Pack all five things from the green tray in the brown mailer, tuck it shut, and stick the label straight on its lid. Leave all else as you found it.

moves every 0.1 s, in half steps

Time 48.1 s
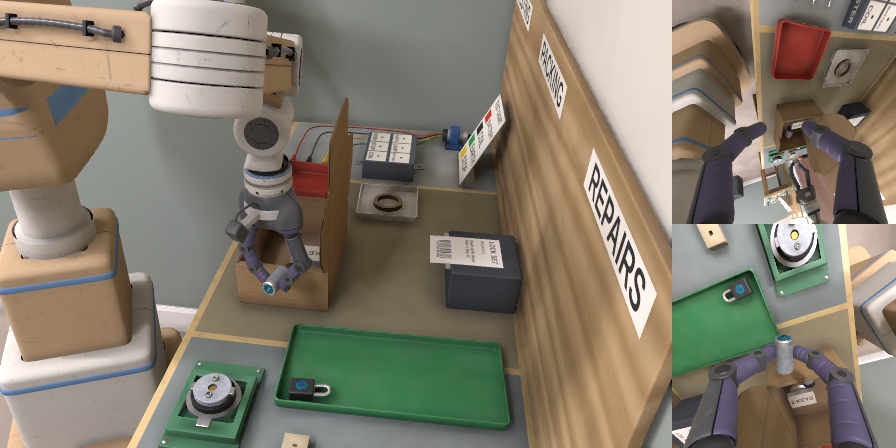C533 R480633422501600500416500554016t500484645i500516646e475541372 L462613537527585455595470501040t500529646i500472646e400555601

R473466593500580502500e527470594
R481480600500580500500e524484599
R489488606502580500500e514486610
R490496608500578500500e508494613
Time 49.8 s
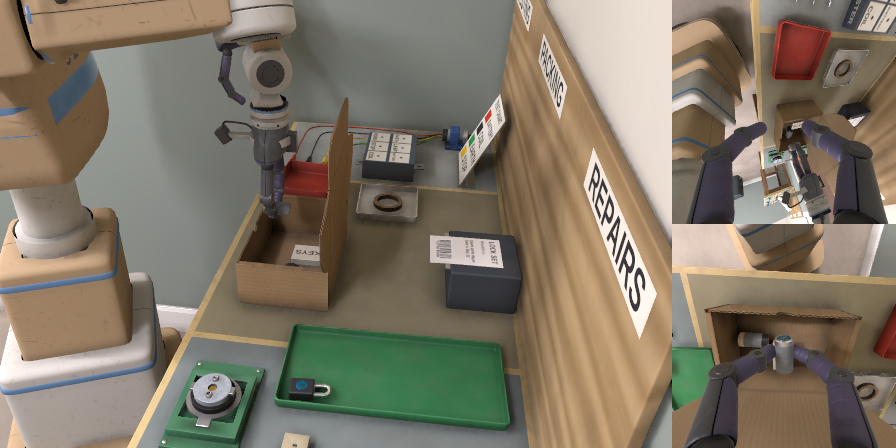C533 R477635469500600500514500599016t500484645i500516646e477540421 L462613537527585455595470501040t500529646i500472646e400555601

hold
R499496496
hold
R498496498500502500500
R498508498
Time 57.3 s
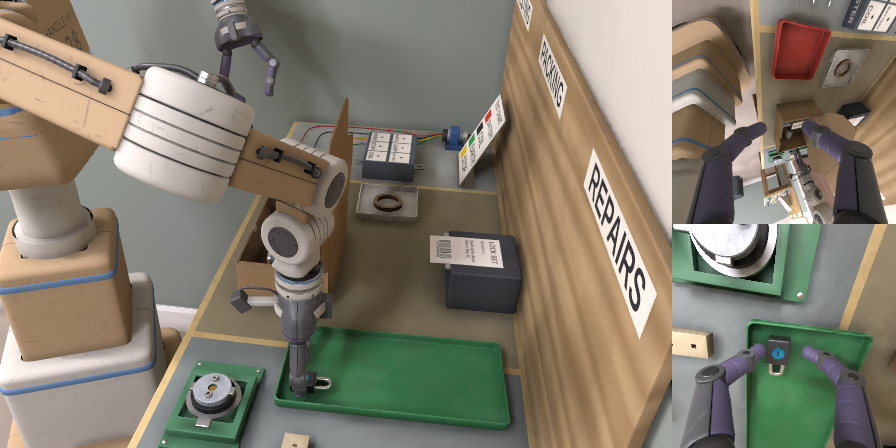C533 R491660400500600500503500600042t500471646i500529647e470554364 L462613537527585455595470501040t500529646i500472646e400555601

R498506498
hold
hold
hold
Rt500505500i500495500
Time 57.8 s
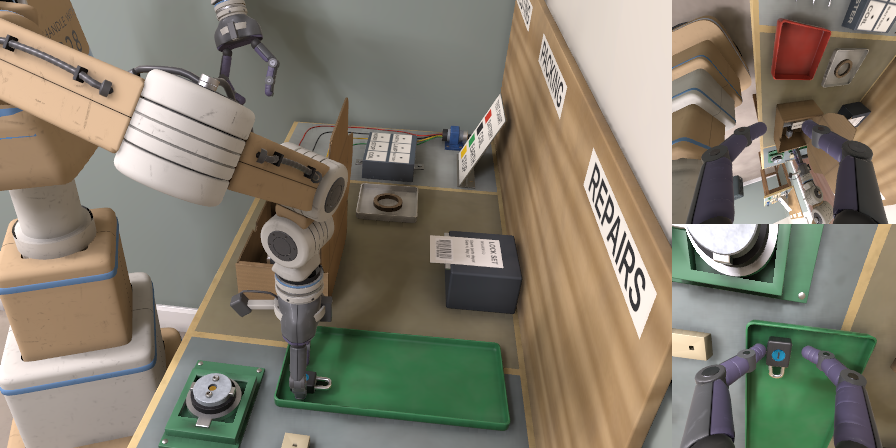C533 R491660400500600500503500600042t500471646i500529647e470555364 L462613537527585455595470501040t500529646i500472646e400555601

hold
Rt500505500i500495500
Rt500505500i500495500
Rt500505500i500495500
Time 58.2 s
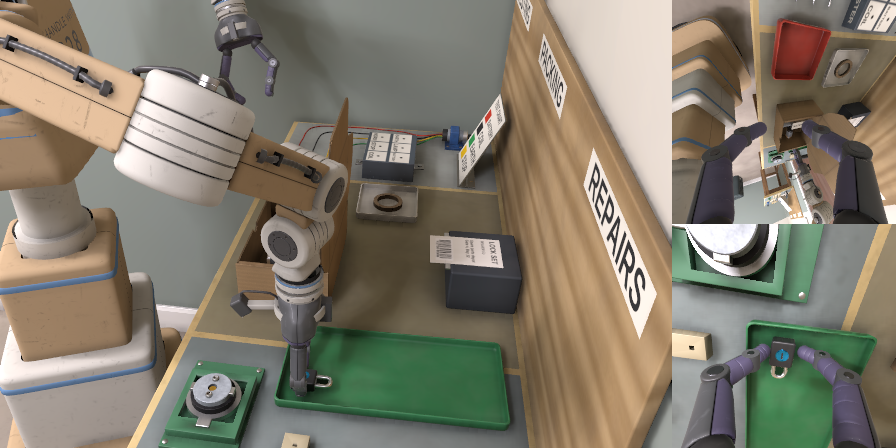C533 R491660400500600500503500600030t500477646i500523647e470555364 L462613537527585455595470501040t500529646i500472646e400555601

Rt500505500i500495500
Rt500501500i500498500
Rt500505498i500492497
Rt500511496i500483494
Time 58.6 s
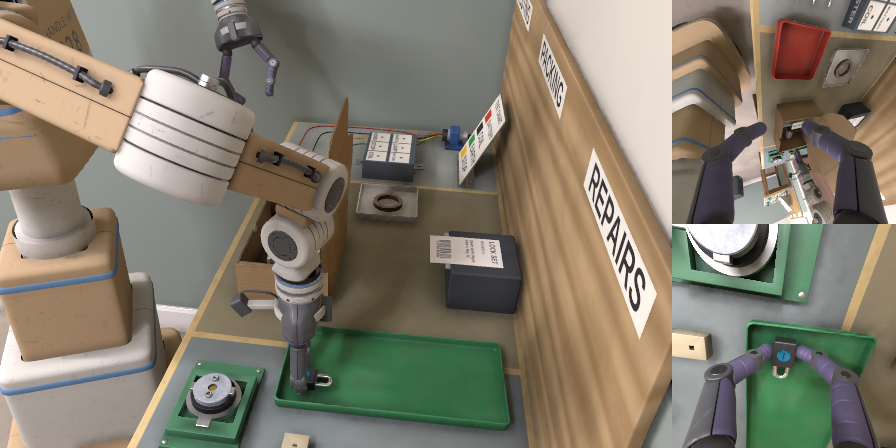C533 R491660400500600500503500600025t500479646i500520646e470555364 L462613537527585455595470501040t500529646i500472646e400555601

Rt500515494i500477491
hold
Rt500516494i500478491
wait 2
R498476498
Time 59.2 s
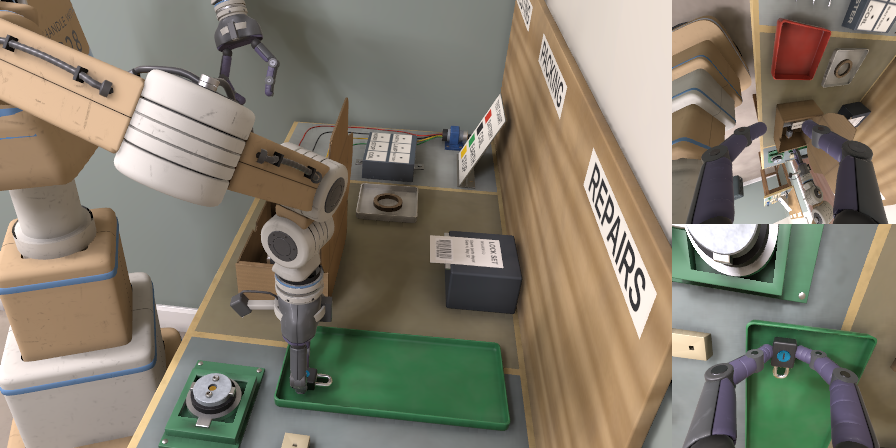C533 R491660400500600500503500600023t500480646i500519646e470555364 L462613537527585455595470501040t500529646i500472646e400555601

R498454498500498500500
R500428500500492500500
R497410506500482500500
R487402532500464500500e505442505
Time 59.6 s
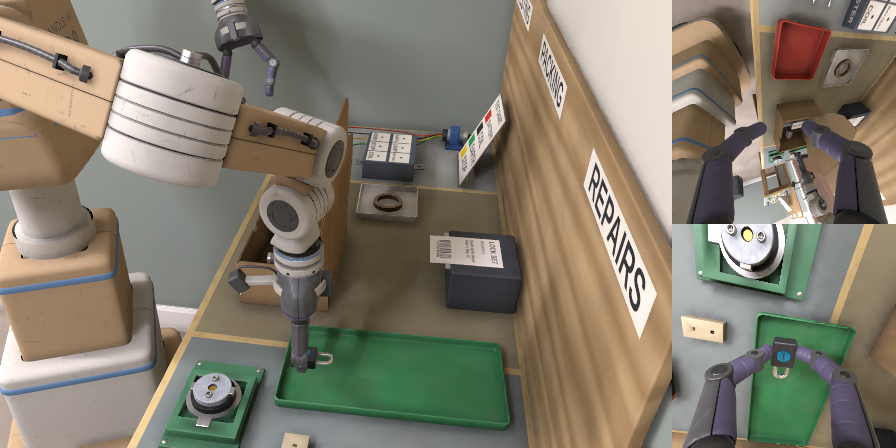C533 R491647400500600500497500600023t500480646i500519646e469548361 L462613537527585455595470501040t500529646i500472646e400555601

R477406563500446500500
R472424597500438500500
R470446619500438502500
R474466632500436502500
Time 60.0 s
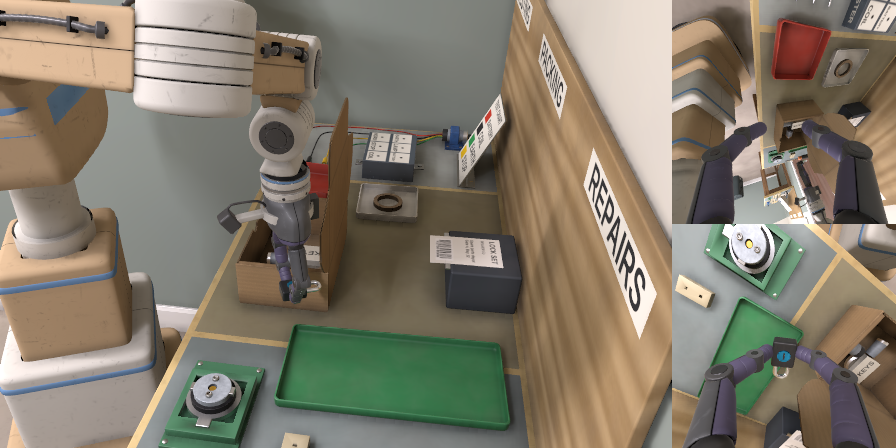C533 R486632418501600500458500591023t500480646i500519646e474538371 L462613537527585455595470501040t500529646i500472646e400555600

R480478635500434500500e534482625
R487486638500434500500e524482636
R493488639500436500500
R500492638500438500500
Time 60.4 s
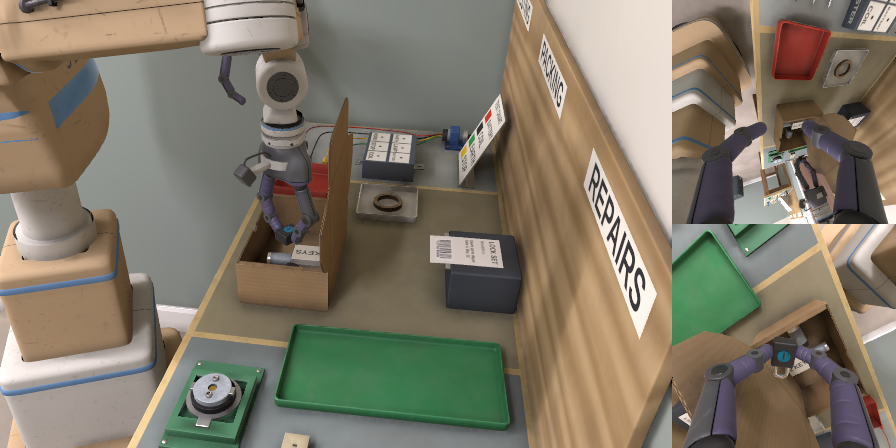C533 R484629446500600500422500562023t500480646i500519646e480535398 L462613537527585455595470501040t500529646i500472646e400555601

R506498637502436500500
R511502630502438500500
R513508618502444498500
R510520585502460498500
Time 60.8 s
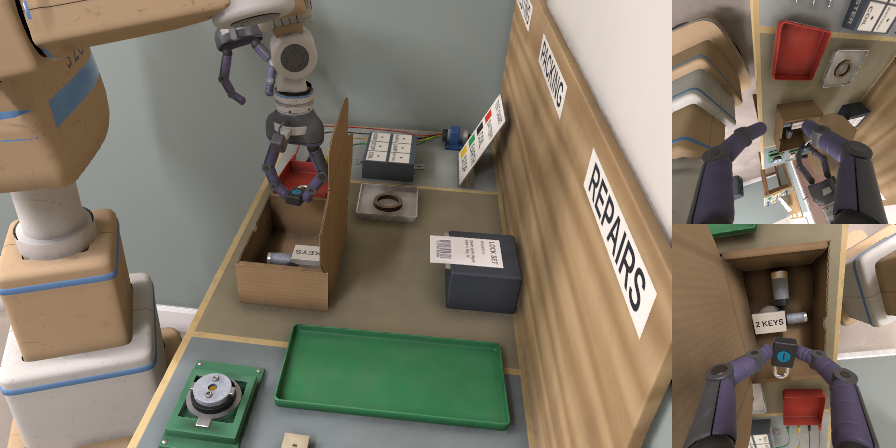C533 R486630473499600499403499524023t500480646i500519646e475536426 L462613537527585455595470501040t500529646i500472646e400555601

R507528546502478498500
R504520515
hold
hold
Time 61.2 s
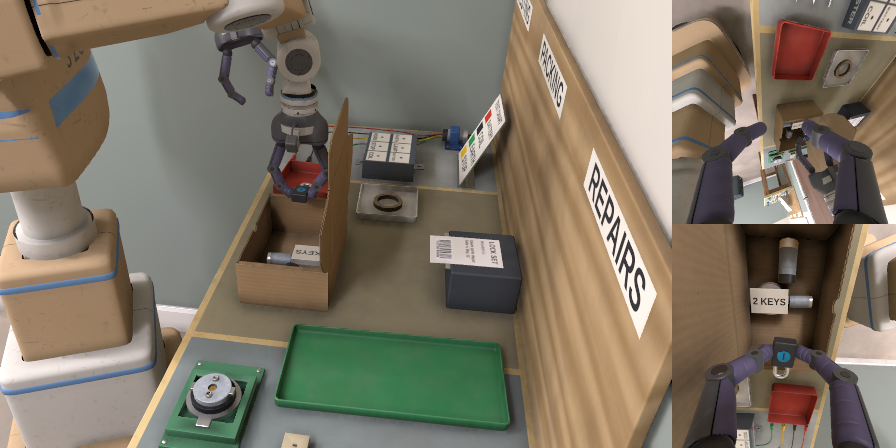C533 R487634480499600500401499514023t500480646i500519646e472540433 L462613537527585455595470501040t500529646i500472646e400555601

R499498496500500498500
hold
R498500498
R498516498
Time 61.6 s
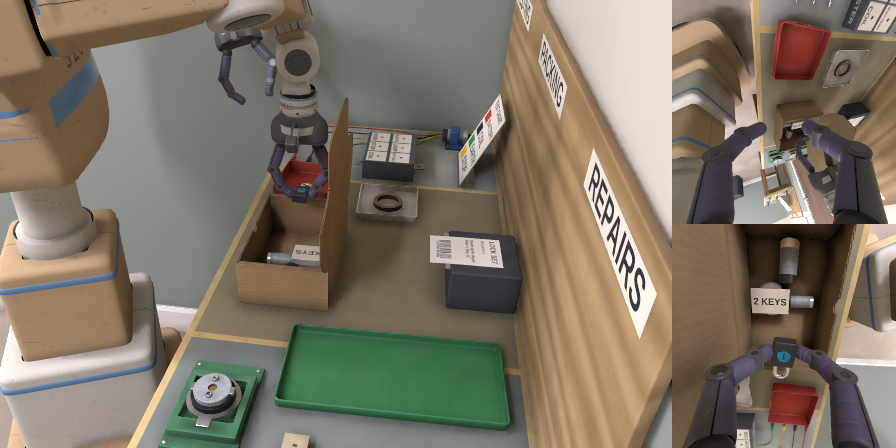C533 R487634480500600500401500514023t500480646i500519646e472540433 L462613537527585455595470501040t500529646i500472646e400555601

R499538496
R499558496
R499570496
R498572498
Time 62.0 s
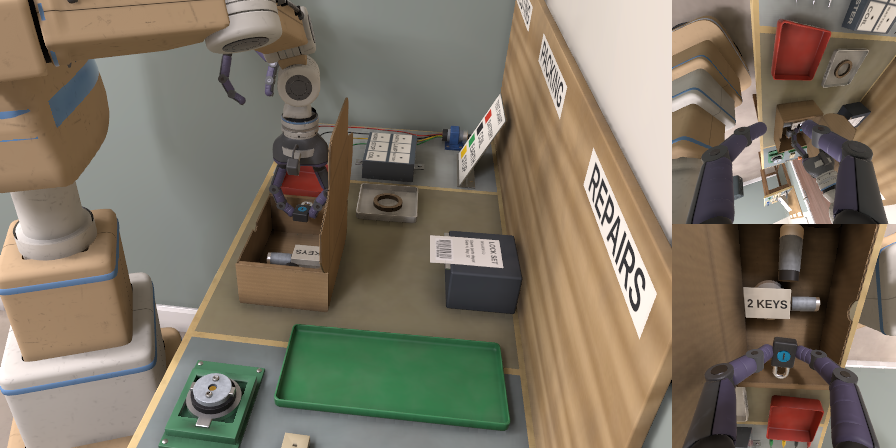C533 R487646480500600500401500514023t500480646i500519646e471548435 L462613537527585455595470501040t500529646i500472646e400555601

R499566496
R499550496
R499534496
R498524498
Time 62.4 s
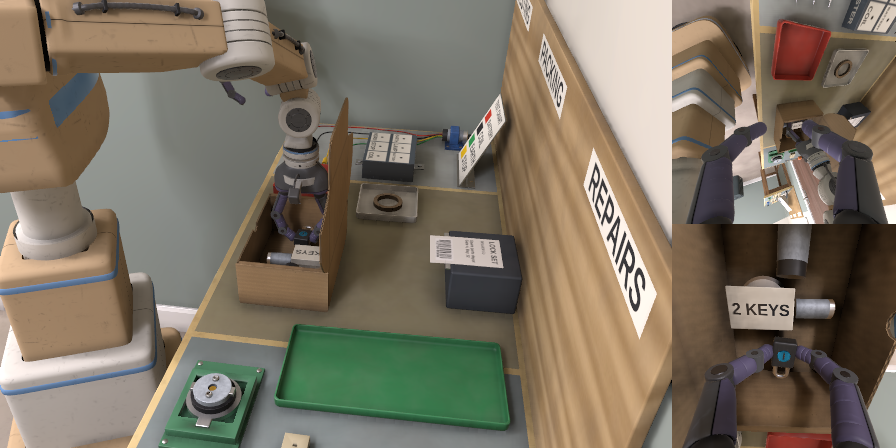C533 R487657479500600500401500514023t500480646i500519646e469557437 L462613537527585455595470501040t500529646i500472646e400555601

R498518498
R498510498
Rt500511496i500483494
Rt500504499i500494499
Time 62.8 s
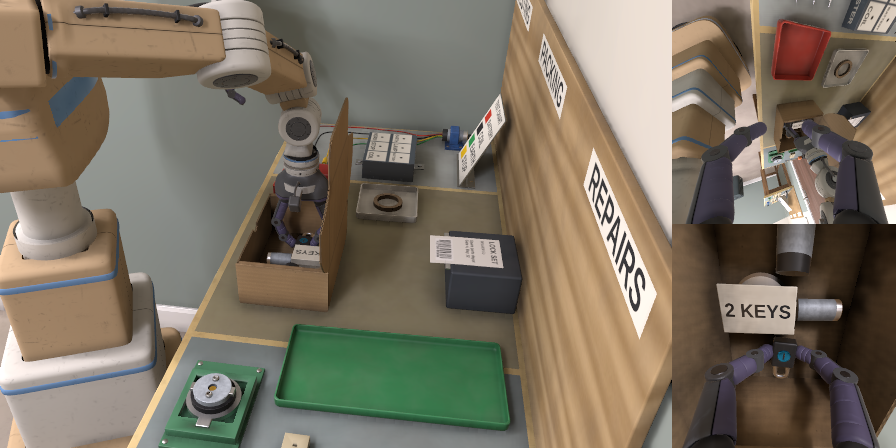C533 R487660480500600500401500514023t500480646i500519646e468559438 L462613537527585455595470501040t500529646i500472646e400555601

Rt500499500i500501500
R497494495t500497500i500503500
Rt500495500i500505500
Rt500494500i500506500
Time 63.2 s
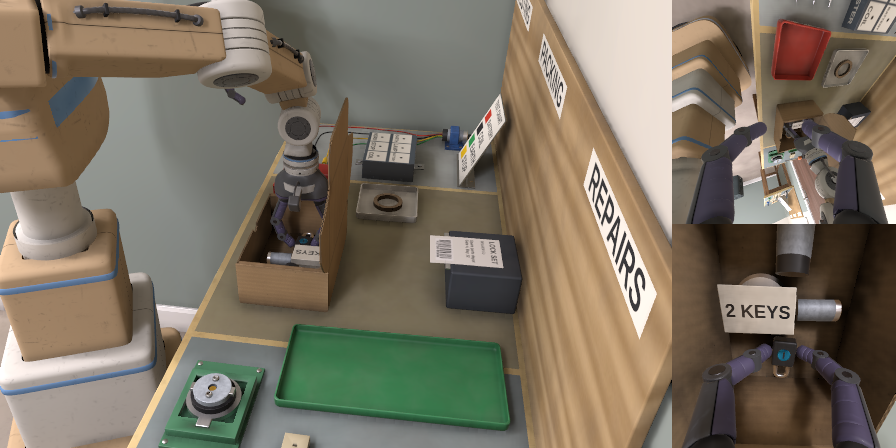C533 R487660479500600500401500514030t500477646i500523647e468559438 L462613537527585455595470501040t500529646i500472646e400555601

hold
R498498498t500498500i500502500
hold
R496494497
